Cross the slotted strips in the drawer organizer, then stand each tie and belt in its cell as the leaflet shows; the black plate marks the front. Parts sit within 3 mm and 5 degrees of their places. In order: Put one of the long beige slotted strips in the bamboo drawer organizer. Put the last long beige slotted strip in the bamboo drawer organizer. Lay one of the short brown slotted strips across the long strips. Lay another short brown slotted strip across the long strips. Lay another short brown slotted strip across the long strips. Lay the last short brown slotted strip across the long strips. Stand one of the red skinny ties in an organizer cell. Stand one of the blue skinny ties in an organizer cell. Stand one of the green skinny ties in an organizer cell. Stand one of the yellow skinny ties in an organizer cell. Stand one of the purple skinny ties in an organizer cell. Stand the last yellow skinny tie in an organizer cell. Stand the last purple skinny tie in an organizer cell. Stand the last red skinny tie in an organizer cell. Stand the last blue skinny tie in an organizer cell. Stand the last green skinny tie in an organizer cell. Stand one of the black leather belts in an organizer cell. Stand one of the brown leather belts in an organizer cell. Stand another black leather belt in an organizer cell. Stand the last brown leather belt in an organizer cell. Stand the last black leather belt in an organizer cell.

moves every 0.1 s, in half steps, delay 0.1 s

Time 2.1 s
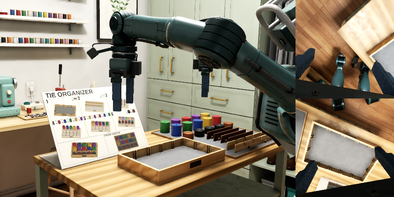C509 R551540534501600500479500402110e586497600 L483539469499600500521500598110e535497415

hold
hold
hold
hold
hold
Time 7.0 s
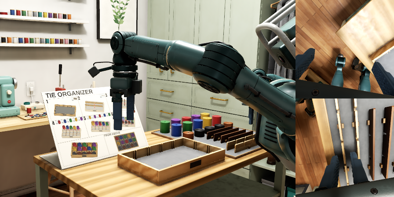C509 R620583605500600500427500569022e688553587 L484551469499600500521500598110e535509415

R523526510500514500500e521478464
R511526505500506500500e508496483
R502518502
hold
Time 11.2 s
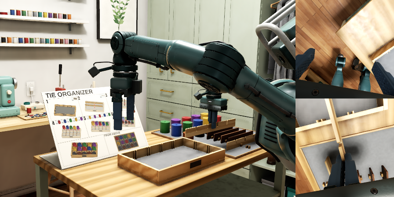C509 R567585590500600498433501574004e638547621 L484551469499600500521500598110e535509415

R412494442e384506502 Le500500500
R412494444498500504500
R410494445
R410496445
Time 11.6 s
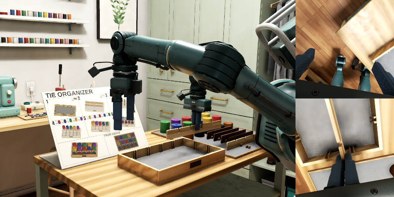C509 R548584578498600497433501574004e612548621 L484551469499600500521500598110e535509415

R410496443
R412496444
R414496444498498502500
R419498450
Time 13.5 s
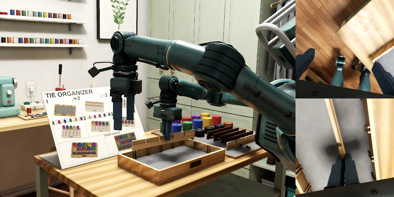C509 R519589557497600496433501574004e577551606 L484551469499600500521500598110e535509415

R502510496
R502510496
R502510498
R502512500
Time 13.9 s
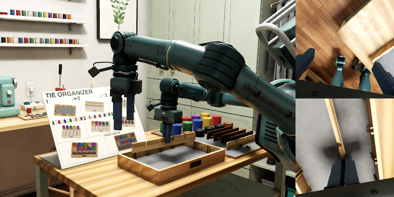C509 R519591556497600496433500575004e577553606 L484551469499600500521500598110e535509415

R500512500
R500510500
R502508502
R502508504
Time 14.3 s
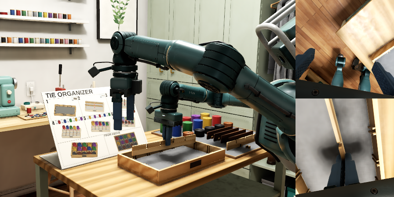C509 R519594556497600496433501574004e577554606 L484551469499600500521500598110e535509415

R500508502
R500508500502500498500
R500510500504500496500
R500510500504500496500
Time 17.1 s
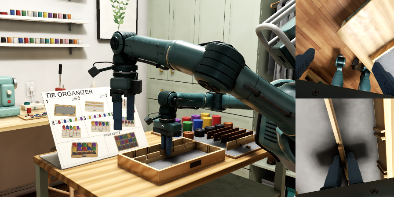C509 R519603556500600499433501574016e577557605 L484551469499600500521500598110e535509415

R500498500
R502484500
R504464502
R520450516
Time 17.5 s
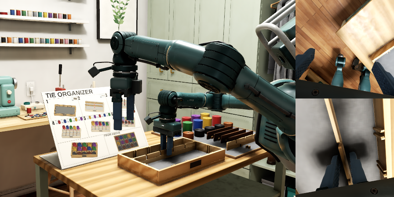C509 R519602556500600499433501574020e577557605 L484551469499600500521500598110e535509415

R542446534
R563462552
R579484563
R585496568
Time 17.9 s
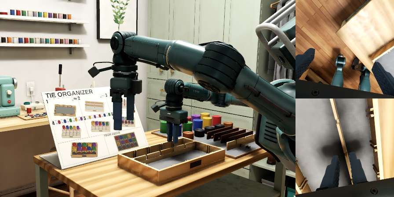C509 R527592563499600499433500574020e584553611 L484551469499600500521500598110e535509415

R585498570500500498503
R585498570
R585498568
R583498568
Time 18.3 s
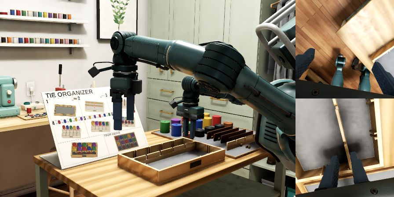C509 R543591577500600499433500574023e607551620 L484551469499600500521500598110e535509415

R583498568
R585498570
R585498568
R585496566
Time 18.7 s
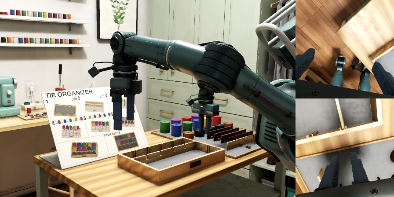C509 R561591592500600499433500574023e633548621 L484551469499600500521500598110e535509415

R587496566e605482465
R592498557e604490457
R597498547e599490448
R602498534
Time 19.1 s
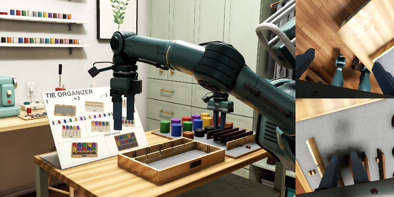C509 R583590608500600499433500574023e658544614 L484551469499600500521500598110e535509415

R607498524
R608496513500500498500
R603498508e578502418
R577510504e554510436
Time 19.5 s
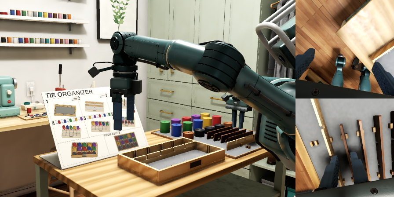C509 R605589614500600499433500574023e679542598 L484551469499600500521500598110e535509415

R544522502
R518524502
R506518501
R500510500
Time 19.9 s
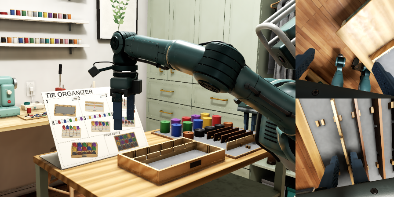C509 R617593614500600499433501574023e687543588 L484551469499600500521500598110e535509415

hold
hold
hold
R498514500
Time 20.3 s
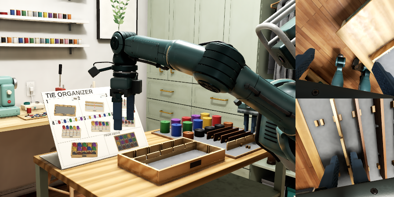C509 R617594614500600499433501574023e688543588 L484551469499600500521500598110e535509415

R498528500
R498532500
R500532500
R500530500
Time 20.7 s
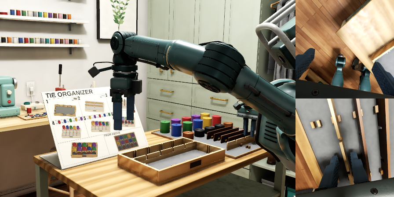C509 R617599614500600499433501574023e687543589 L484551469499600500521500598110e535509415

R500526500
R500516500
hold
hold
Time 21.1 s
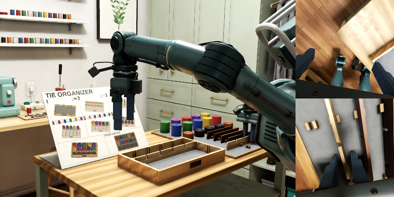C509 R617604614500600499433501574023e687543589 L484551469499600500521500598110e535509415

R500498500500500500477
hold
R500500500
hold
hold
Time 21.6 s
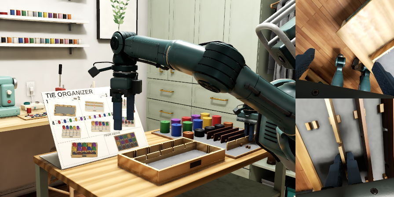C509 R617604614500600499433501574005e687543589 L484551469499600500521500598110e535509415

hold
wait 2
R500478500e504508498
R498452500
R484428498
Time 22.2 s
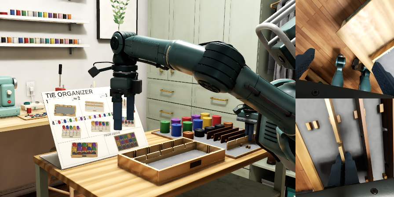C509 R617602614500600499433501574004e687544589 L484551469499600500521500598110e535509415

R465418493
R433444489498500500500
R404478481e424500582
R389494479e406506588
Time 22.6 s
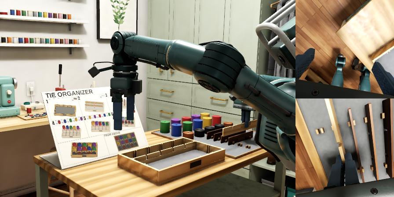C509 R609588613500600499433501574004e682541596 L484551469499600500521500598110e535509415

R389496477500500502500e399510578
R390498467
R395498458
R402498445
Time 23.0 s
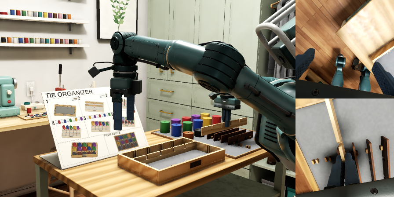C509 R585587607500600498433501574004e660543613 L484551469499600500521500598110e535509415

R409498435498500502500
R418498424498500504500
R425498417
R433498412
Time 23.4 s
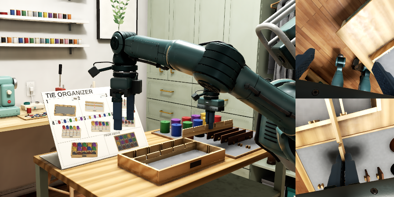C509 R565586593499600498433501574004e635547621 L484551469499600500521500598110e535509415

R435496410
R435496408498500502500e384510487
R435498408e383506475
R435498408e386502467
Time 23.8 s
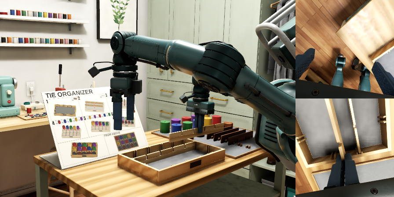C509 R551586573498600497433501574004e609551620 L484551469499600500521500598110e535509415

R435498408
R437496408498500502500e399488452
R441500413e415480452
R455510436
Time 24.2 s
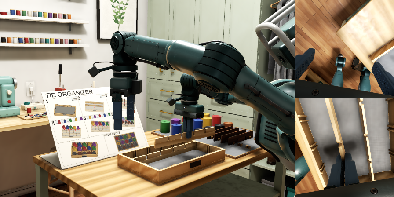C509 R537585553498600497433501574004e584550611 L484551469499600500521500598110e535509415

R474522462
R488526485
R496518496500500502500
R500508500
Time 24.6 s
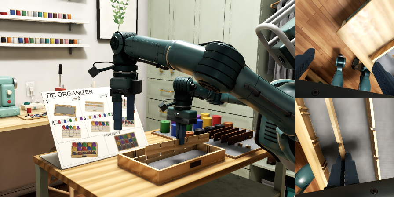C509 R531588543498600497433501574004e575550605 L484551469499600500521500598110e535509415

hold
hold
hold
R502502502
R502506502498498500500
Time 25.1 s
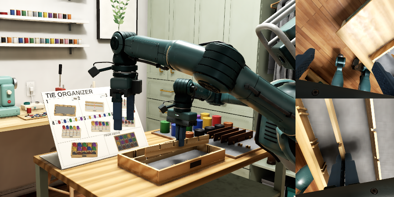C509 R531590543497600497433500574004e575551605 L484551469499600500521500598110e535509415

R502510500
R500510500
R500510500
R500510502
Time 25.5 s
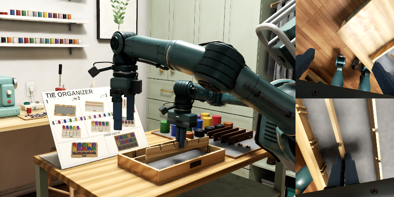C509 R531592543497600496433501574004e576552606 L484551469499600500521500598110e535509415

R500510502
R502508502
R502508502502500498500
R502508500
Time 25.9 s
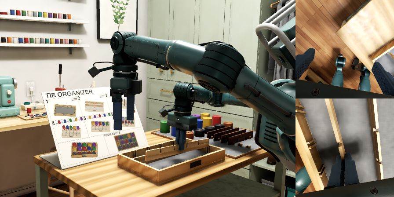C509 R531594543497600496433501574004e577552606 L484551469499600500521500598110e535509415

R500510500502500498500
R500510500502500498500
R500510500504500496500
R500510500
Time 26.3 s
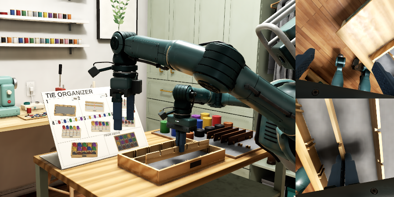C509 R531596543499600497433501574004e576553605 L484551469499600500521500598110e535509415

R500510500502500498500
R498510500
R498512500
R500512500
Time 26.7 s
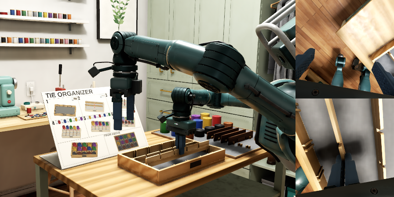C509 R531598543501600499433501574004e575554604 L484551469499600500521500598110e535509415

R500512500
R500510500
R500510500
R500512500
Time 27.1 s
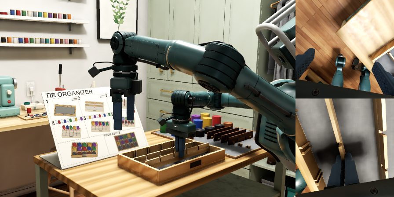C509 R531601543501600499433501574004e575555604 L484551469499600500521500598110e535509415

R500512500
R500510500
R500508500
hold
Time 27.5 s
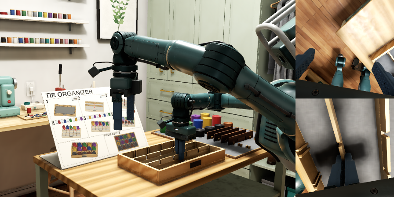C509 R531603543501600499433501574004e575556604 L484551469499600500521500598110e535509415

R500506500
hold
hold
R500500500
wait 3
R500500500500500500516
hold
hold
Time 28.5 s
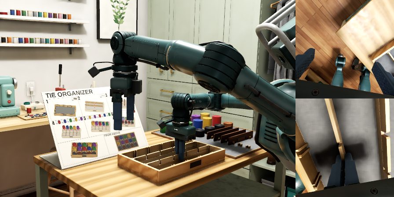C509 R531603543501600499433501574006e575556604 L484551469499600500521500598110e535509415

hold
R500494500
R500478500
R505460506
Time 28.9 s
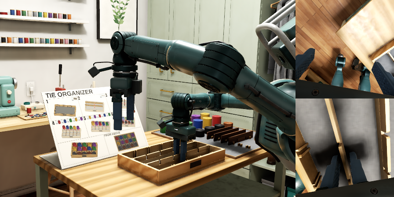C509 R531603543501600499433501574020e575556604 L484551469499600500521500598110e535509415

R519448526
R535448549
R549468569
R558490583
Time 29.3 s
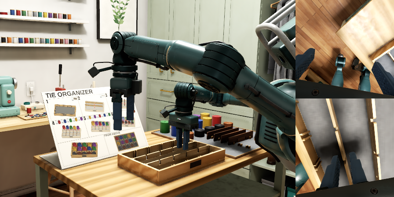C509 R534594547500600499433501574020e580552608 L484551469499600500521500598110e535509415

R561498586
R561498586500500500503
R561498586
R563498586
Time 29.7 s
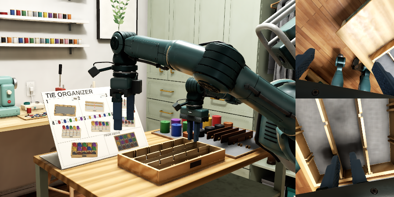C509 R548591567500600499433501574021e602551619 L484551469499600500521500598110e535509415

R563498586
R565498584500500498500
R568498582
R572496577
